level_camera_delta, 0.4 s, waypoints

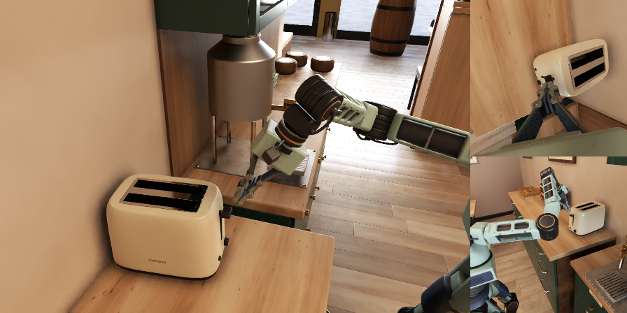R 16 499 664, -50 86 8, -85 -51 17, 0. Camera 711, 0 51 86, 100 -1 0

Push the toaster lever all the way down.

R484521502497500485500
